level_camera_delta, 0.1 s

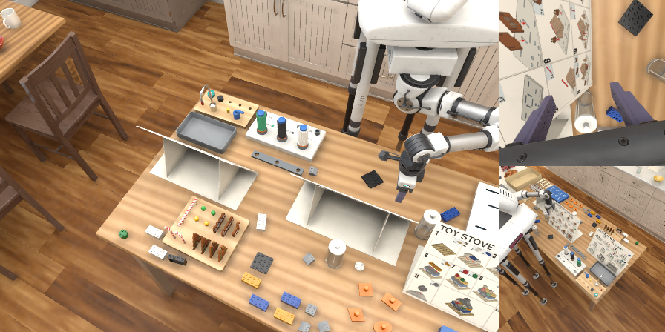R 404 1181 690, 0 100 1, 30 0 95, 74. Base. Camera 2249, -6 82 56, 100 8 0

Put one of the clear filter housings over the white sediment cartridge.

R547512474500469499500
